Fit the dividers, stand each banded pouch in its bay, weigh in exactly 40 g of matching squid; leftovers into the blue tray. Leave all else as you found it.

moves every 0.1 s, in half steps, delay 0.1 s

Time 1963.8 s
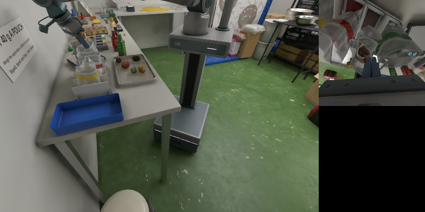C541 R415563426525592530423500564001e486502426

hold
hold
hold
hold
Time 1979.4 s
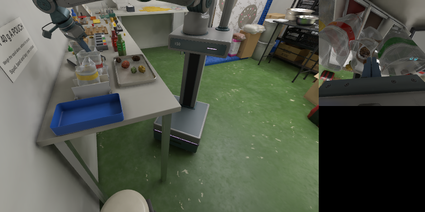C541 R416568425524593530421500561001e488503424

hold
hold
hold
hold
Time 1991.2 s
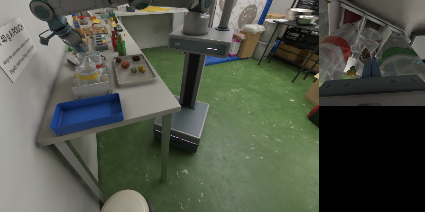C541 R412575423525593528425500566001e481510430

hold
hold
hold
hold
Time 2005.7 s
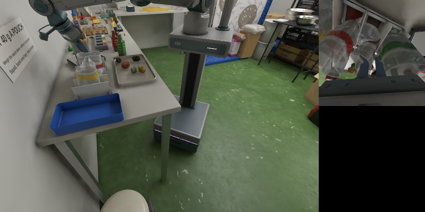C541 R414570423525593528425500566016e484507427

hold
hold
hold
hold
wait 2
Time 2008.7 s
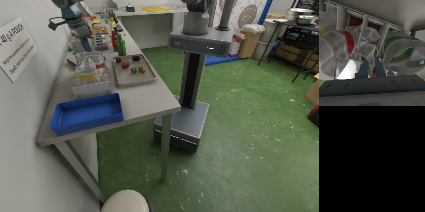C541 R417571424509599509432500574016e497493419

hold
hold
hold
hold
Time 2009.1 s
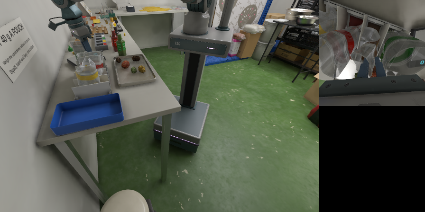C541 R417571424509599509432500574016e497493419

hold
hold
hold
hold
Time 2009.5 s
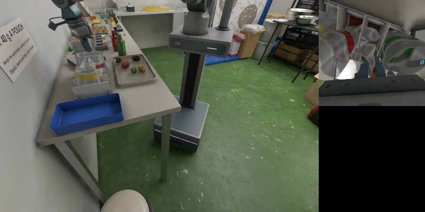C541 R417571424509599509432500574016e497493419

hold
hold
hold
hold
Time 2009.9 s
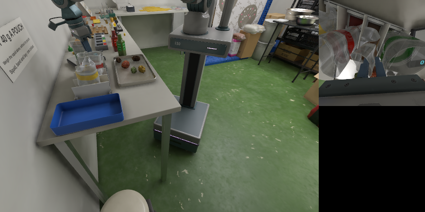C541 R417571424509599509432500574016e497493419

hold
hold
hold
hold
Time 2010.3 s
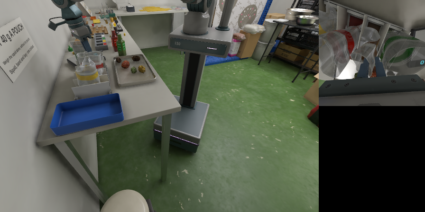C541 R417571424509599509432500574016e497493419

hold
hold
hold
hold
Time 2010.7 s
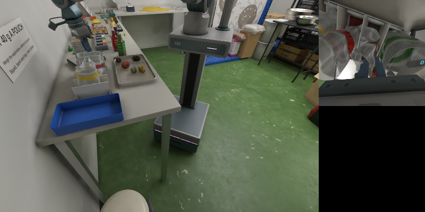C541 R417571424509599509432500574016e497493419

hold
hold
hold
hold
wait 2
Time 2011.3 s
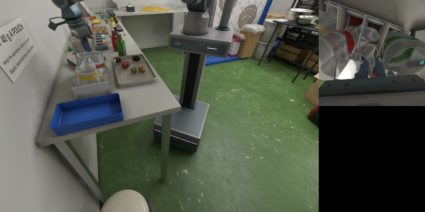C541 R417571424509599509432500574016e497493419

hold
hold
hold
hold
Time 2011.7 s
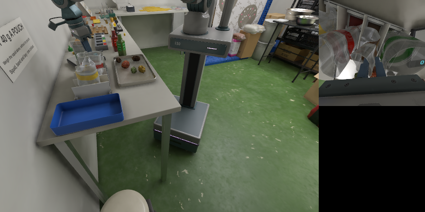C541 R417571424509599509432500574016e497493419

hold
hold
hold
hold
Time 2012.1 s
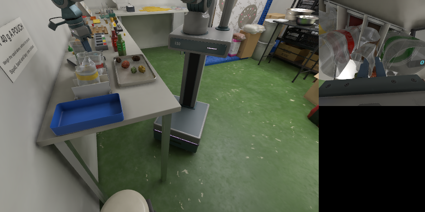C541 R417571424509599509432500574016e497493419

hold
hold
hold
hold
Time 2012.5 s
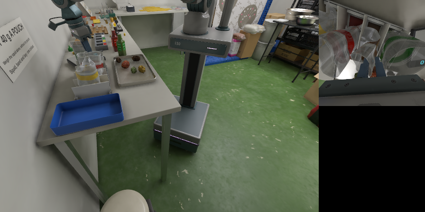C541 R417571424509599509432500574016e497493419

hold
hold
hold
hold
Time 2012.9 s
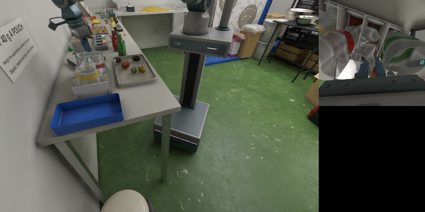C541 R417571424509599509432500574016e497493419

hold
hold
hold
hold
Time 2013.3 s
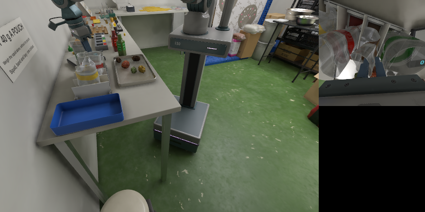C541 R417571424509599509432500574016e497493419

hold
hold
hold
hold
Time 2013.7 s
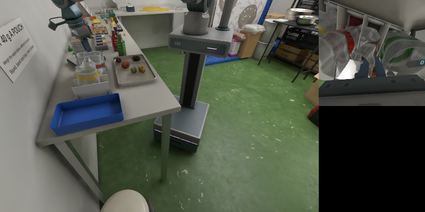C541 R417571424509599509432500574016e497493419

hold
hold
hold
hold
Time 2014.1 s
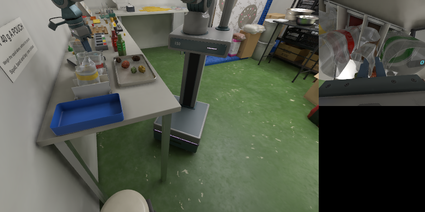C541 R417571424509599509432500574016e497493419

hold
hold
hold
hold
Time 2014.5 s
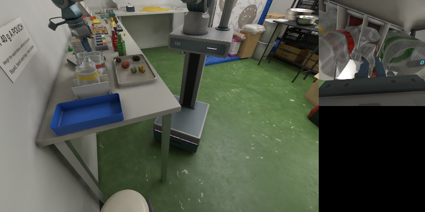C541 R417571424509599509432500574016e497493419

hold
hold
hold
hold
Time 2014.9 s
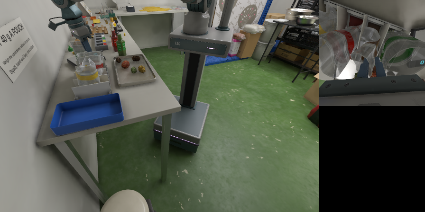C541 R417571424509599509432500574016e497493419

hold
hold
hold
hold
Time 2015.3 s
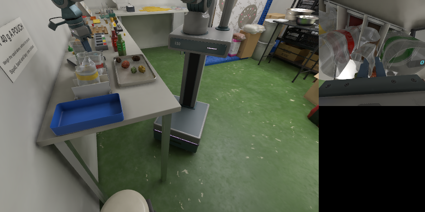C541 R417571424509599509432500574016e497493419

hold
hold
hold
hold
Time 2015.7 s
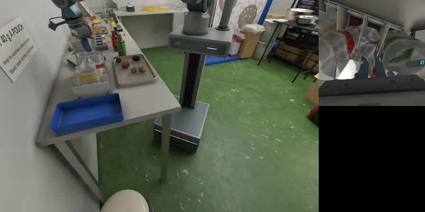C541 R417571424509599509432500574016e497493419

hold
hold
hold
hold
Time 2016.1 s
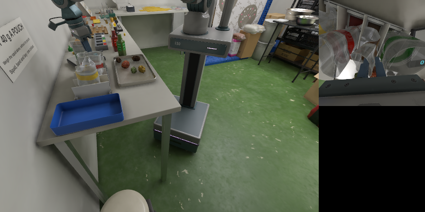C541 R417571424509599509432500574016e497493419

hold
hold
hold
hold
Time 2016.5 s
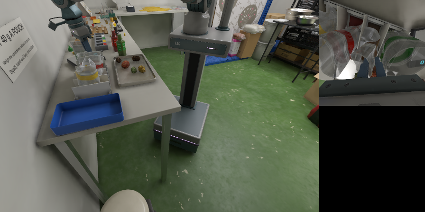C541 R417571424509599509432500574016e497493419

hold
hold
hold
hold
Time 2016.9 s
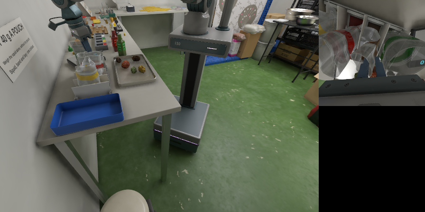C541 R417571424509599509432500574016e497493419

hold
hold
hold
hold
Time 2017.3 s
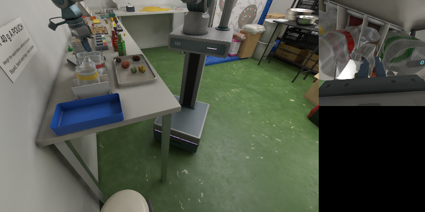C541 R417571424509599509432500574016e497493419

hold
hold
hold
hold
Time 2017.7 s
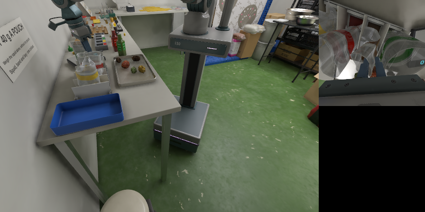C541 R417571424509599509432500574016e497493419

hold
R500500500500500500497
R500500500500500500497
R500500500500500500497
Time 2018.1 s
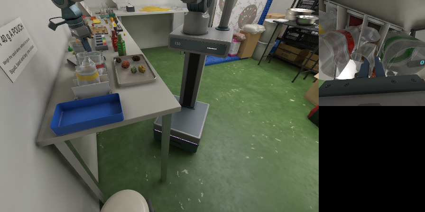C541 R417571424509599509432500574014e497493419

hold
R502500499500500500497
hold
R500500500500500500497
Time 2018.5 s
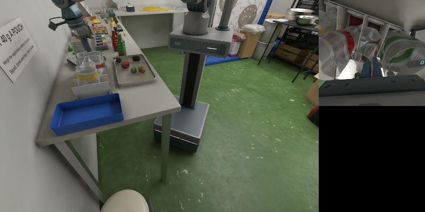C541 R417571424509599509432500574005e497493419

hold
hold
hold
hold
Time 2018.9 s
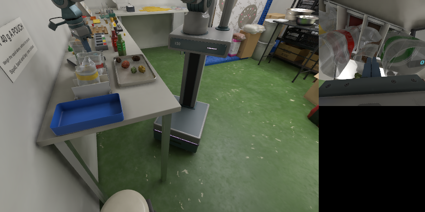C541 R417571424510599509432500574001e497493419

R499500498
R491504495505500496500
R483508492510500489500
R478512490511500486500
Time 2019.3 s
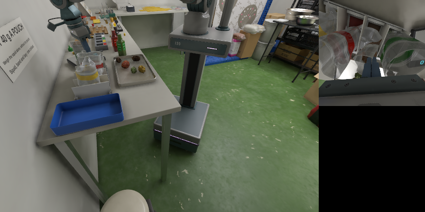C541 R416571424511599511432500574001e496494419

R479512492511500486500
R484510494509500490500
R486514493508500492500
R488514492507500495500
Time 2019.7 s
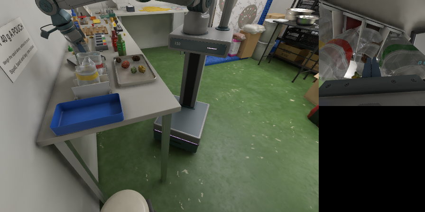C541 R412574422520596518432500574001e487503425

R488514492505500496500
R493508494503500497500
R497504499
hold
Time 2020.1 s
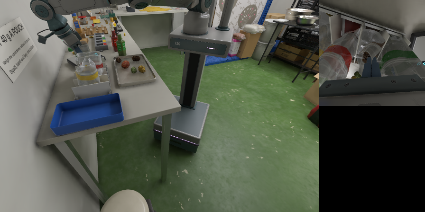C541 R410576421523595521432500573001e481510430

hold
hold
hold
hold
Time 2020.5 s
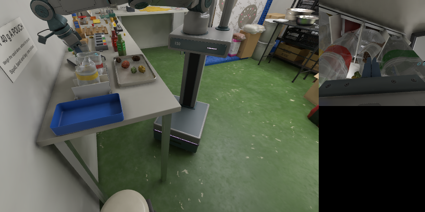C541 R410576421523595521432500574001e481510430

hold
hold
hold
hold
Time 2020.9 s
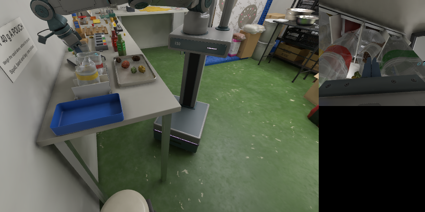C541 R410576421523595521432500574001e481510430

hold
hold
hold
hold
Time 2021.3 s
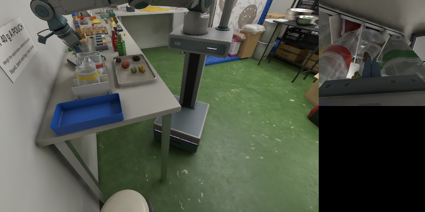C541 R410576421523595521432500574001e481510430

hold
hold
hold
hold
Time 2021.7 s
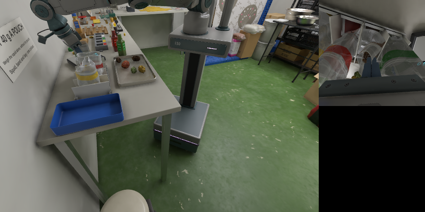C541 R410576421523595521432500574001e481510430

hold
hold
hold
hold
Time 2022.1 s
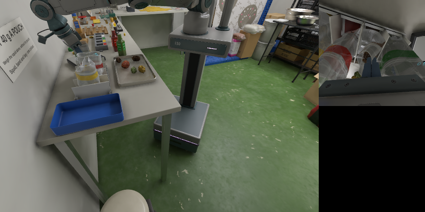C541 R410576421523595521432500574001e481510430

hold
hold
hold
hold
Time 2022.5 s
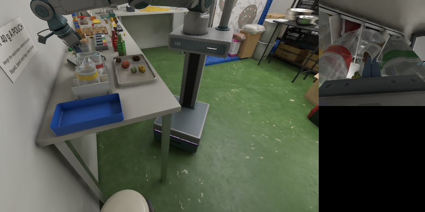C541 R410576421523595521432500574001e481510430

hold
hold
hold
hold
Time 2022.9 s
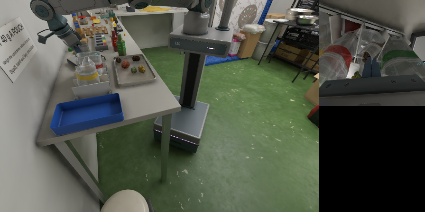C541 R410576421523595521432500574001e481510430

hold
hold
hold
hold
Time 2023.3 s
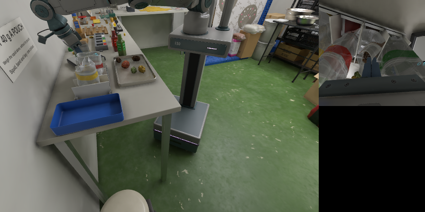C541 R410576421523595521432500574001e481510430

hold
hold
hold
hold
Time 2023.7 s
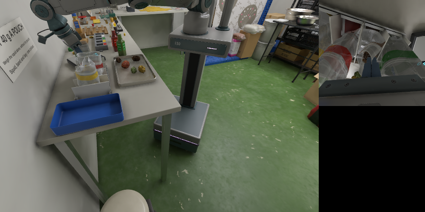C541 R410576421523595521432500574001e481510430

hold
hold
hold
hold
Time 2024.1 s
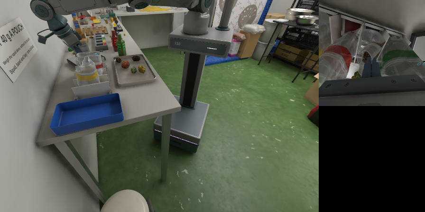C541 R410576421523595521432500574001e481510430

hold
hold
hold
hold
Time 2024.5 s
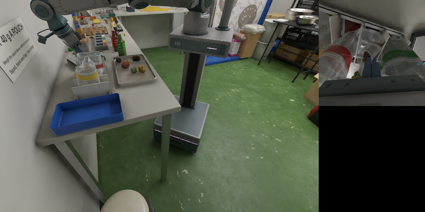C541 R410576421523595521432500574001e481510430

hold
hold
hold
hold
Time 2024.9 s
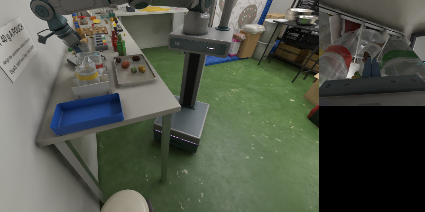C541 R410576421523595521432500574001e481510430

hold
hold
R500500500500500500515
hold
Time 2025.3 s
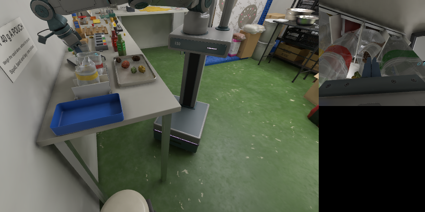C541 R410576421523595521432500574001e481510430

hold
hold
hold
hold
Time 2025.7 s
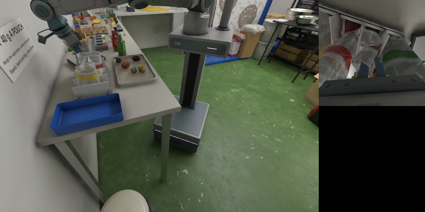C541 R410576421523595521432500574016e481510430

R500500500
hold
hold
hold
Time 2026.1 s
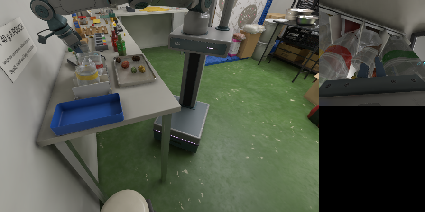C541 R410576421523595521432500574016e481510430

hold
hold
hold
hold
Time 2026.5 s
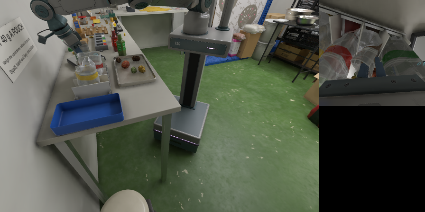C541 R410576421523595521432500574016e481510430

hold
hold
hold
hold
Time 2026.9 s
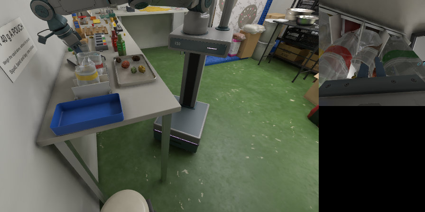C541 R410576421523595521432500574016e481510430

hold
hold
hold
hold
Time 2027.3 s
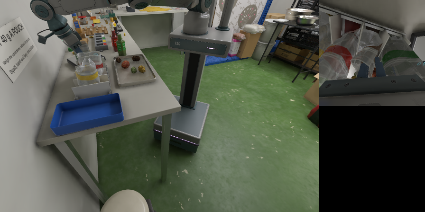C541 R410576421523595521432500574016e481510430

hold
hold
hold
hold
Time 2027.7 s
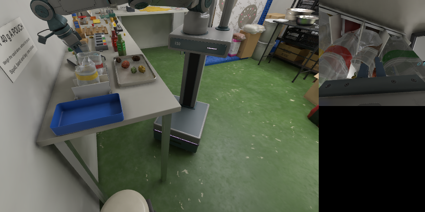C541 R410576421523595521432500574016e481510430

hold
hold
hold
hold
